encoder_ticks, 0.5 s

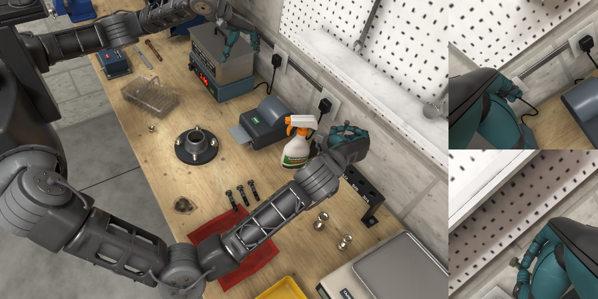R joints 40 36 -8 82 63 -44 58, 748 -335 262, 51 81 -27, 85 -53 0, 0, tips 18 36 106, 19 53 108, 6 45 63, -10 38 59. L joints 80 13 -53 78 41 -98 46, 659 42 282, 0 0 -100, -100 0 0, 96, tips 15 12 123, 21 -106 124, 4 -106 125, -13 -107 122. Torso joints 365. Base. Camera 204 -675 865, 31 55 -78, 88 -48 1
2502,2455,1953,2979,2761,1545,2705,0,18,36,106,19,53,108,6,45,63,-10,38,59,2961,2196,1445,2938,2511,938,2574,96,15,12,123,21,-106,124,4,-106,125,-13,-107,122,365,0,0,2048

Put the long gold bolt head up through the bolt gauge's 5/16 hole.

2501,2455,1953,2979,2760,1545,2707,0,19,43,102,20,46,103,6,45,62,-10,38,58,2961,2196,1445,2939,2510,938,2574,96,15,12,123,21,-106,124,4,-106,125,-13,-107,122,365,-2,0,2048
